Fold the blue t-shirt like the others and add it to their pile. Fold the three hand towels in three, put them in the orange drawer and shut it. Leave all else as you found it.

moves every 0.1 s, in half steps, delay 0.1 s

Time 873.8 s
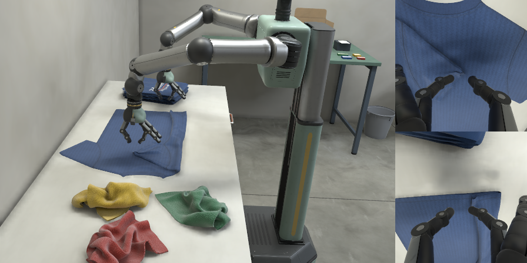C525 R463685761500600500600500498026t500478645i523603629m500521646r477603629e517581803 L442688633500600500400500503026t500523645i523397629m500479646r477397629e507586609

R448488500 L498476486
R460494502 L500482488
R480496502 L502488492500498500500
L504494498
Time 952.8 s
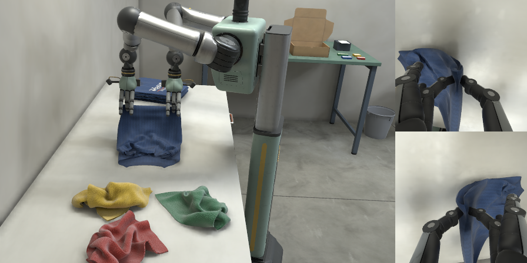C525 R480670682500600491502491400003t500496643i523589640m500517645r477578645e475575757 L428670681500600491498509600003t500505644i523422645m500484646r477422645e443565624

R504446491504500499500e511448487 L504444491504500499500
R502446491504500499500 L502444493504500501500
R502444491504500499500e513456488 L502446493504500501500
R502444493504500501500e520442484 L503446495504500499500
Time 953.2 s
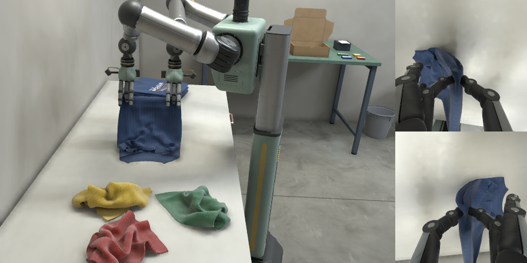C525 R480658680500600494502494400003t500496643i523589640m500517645r477578645e477563753 L428659679500600495498505600003t500505644i523422645m500484645r477422645e445558617

R502444493504500501500e523438485 L503444495504500499500
R503448495504500499500e520454488 L503446495504500501500
R503450495504500499500 L503448495504500501500e521462488
R503454497504500499500 L503456497504500499500e523460494
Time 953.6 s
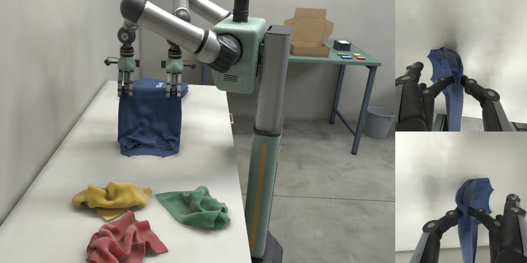C525 R480647679500600497502497400003t500496643i523589640m500517645r477578645e482551750 L428647678500600498498502600003t500505644i523422645m500484645r477422645e448553612

R501460498504500501500 L502460499
R502468499e519466493 L502468499502500499500
R502478499e521464494 L502476499
R502484499e516476498 L502484499
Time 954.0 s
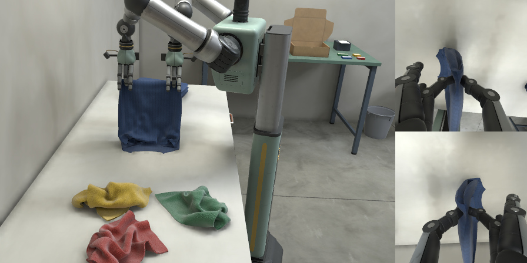C525 R480639678500600500502500400003t500496643i523589640m500517645r477578645e487543748 L428639677500600500498500600003t500505644i523422645m500484645r477422645e452545609

hold
hold
L502498501
R502498501
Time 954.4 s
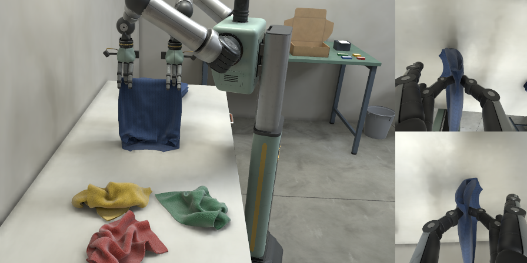C525 R480638678500600500502500400003t500496643i523589640m500517645r477578645e487542748 L428638677500600500498500600003t500505644i523422645m500484645r477422645e452545609

hold
hold
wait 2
R502492501e499494498 L502492501e500494500
R502482501e499482498 L502480501e500484500
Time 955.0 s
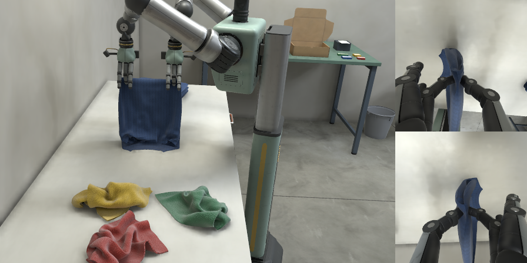C525 R480638678500600500502500400003t500496643i523589640m500517645r477578645e487542748 L428638677500600500498500600003t500505644i523422645m500484645r477422645e452545609

R504470501e498472499 L502468501e498472501
R504458501e498462501 L504458501e498462501
R502450501e500456500 L504450499e500456500
R502444501e502452501 L502444499e502452499
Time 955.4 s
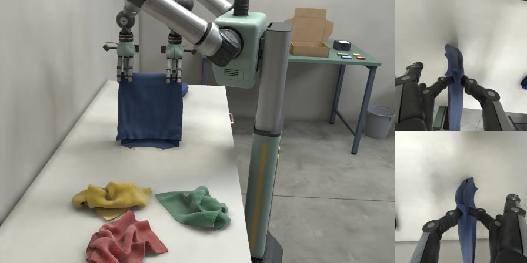C525 R480629678500600500502500400003t500496643i523589640m500517645r477578645e488533748 L428629677500600500498500600003t500505644i523422645m500484645r477422645e452536609

R504446501e502454501 L502446501e502454501
R502452501e500458500 L502452501e501458502
R502458501e499460498 L502456501e498460501
R502458501e499458498 L502456501e498460501
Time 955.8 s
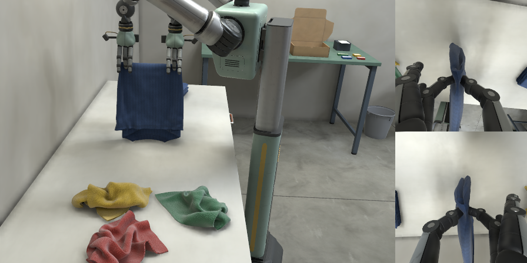C525 R480619678500600500502500400003t500496643i523589640m500517645r477578645e488525749 L428620677500600500498500600003t500505644i523422645m500484645r477422645e453529609

R504458501e498460499 L502458501e498460501
R504458501e498460499 L502458501e498458501
R502454501e500458500 L502454501e501456502
R502456501e500460500 L504456501e500460500
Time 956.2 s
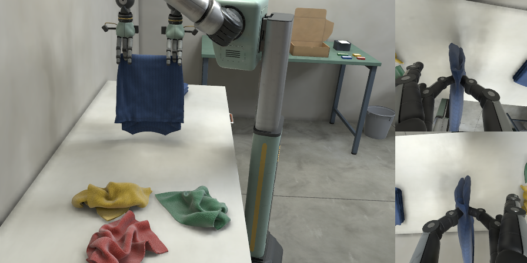C525 R480610678500600500502500400003t500496643i523589640m500517645r477578645e488516748 L428611677500600500498500600003t500505644i523422645m500484645r477422645e453520609

R504458501e500462500 L504456501e500462500
R504460501e498462499 L502458501e498462501
R502458501e498460499 L502458501e498460501
R502460501e498460499 L502460501e498460501
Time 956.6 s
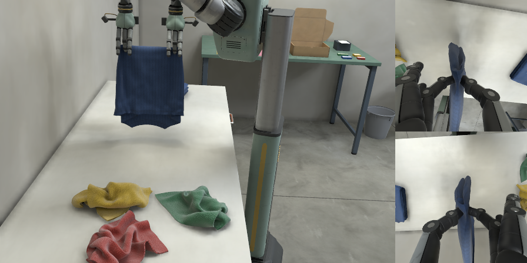C525 R480600678500600500502500400003t500496643i523589640m500517645r477578645e488505748 L428601677500600500498500600003t500505644i523422645m500484645r477422645e453508609

R502466501e495464497 L502466501e496464501
R504478501e495476497 L504478501e496474501
hold
L502496501
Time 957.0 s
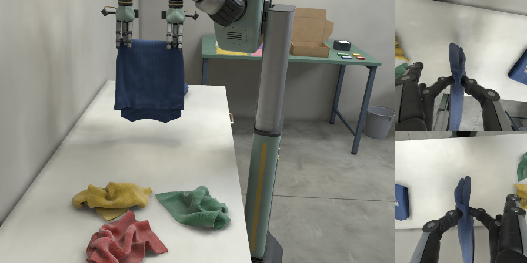C525 R480596678500600500502500400003t500496643i523589640m500517645r477578645e487499748 L428596677500600500498500600003t500505644i523422645m500484645r477422645e452503609

R502496501
L502496501502500501500
hold
L504496499500500500500
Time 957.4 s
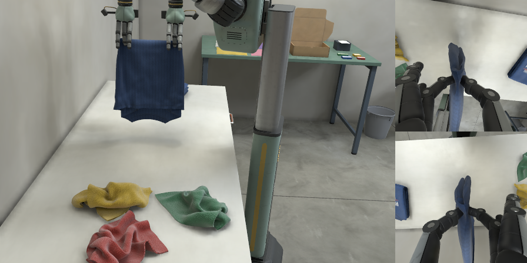C525 R480595678500600500502500400003t500496643i523589640m500517645r477578645e488499748 L428596678500600500498500600003t500505644i523422645m500484645r477422645e452503609

hold
hold
hold
hold
hold
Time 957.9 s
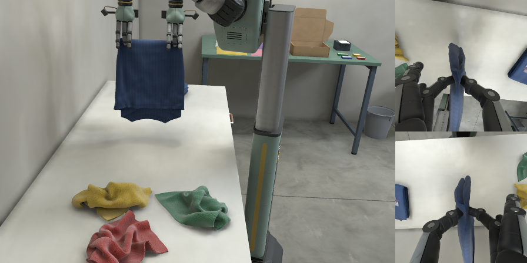C525 R480595678500600500502500400003t500496643i523589640m500517645r477578645e488499748 L428596677500600500498500600003t500505644i523422645m500484645r477422645e452503609

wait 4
R501498504502498499500 L501498502501498502500
R498496509502496501500 L498496501502496501500
R497496513502496501500 L498496501502496501500
R496498516502494501500 L496496501504494499500
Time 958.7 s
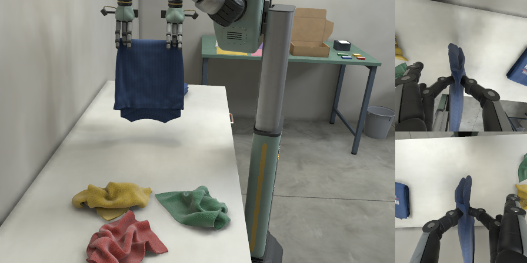C525 R479595679500600501504501400003t500496643i523589640m500517645r477578645e488498749 L427596677500600501496499600003t500505644i523422645m500484645r477422645e452503608

R493498519504490501500 L494498502504490499500
R491498521504488501500 L492498500504488501500
R490498524504488501500 L492498500504488501500
R488498524504486501500 L492498500504486501500
